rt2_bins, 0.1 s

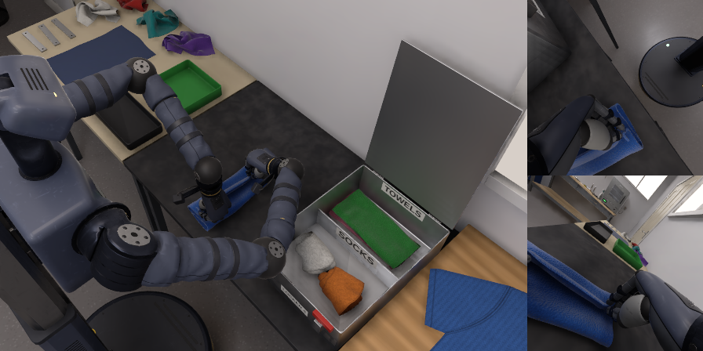R 572 -7 844, 2 31 -95, 5 95 31, 0, tips 15 38 124, 23 51 126, 4 50 125, -13 47 122, -28 49 109. L 373 -14 844, 0 62 -79, 0 79 62, 0, tips 12 -41 124, 23 -50 125, 2 -53 125, -13 -48 122, -28 -49 110. Base. Camera -37 -738 2062, 41 45 -79, 73 -68 -1

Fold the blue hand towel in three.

0 128 127 127 128 128 128 255 128 128 128 128 128 128 128 128 128 128 128 128 128 128 128 128 128 127 128 128 128 255 128 128 128 128 128 128 128 128 128 128 128 128 128 128 128 128 128 128
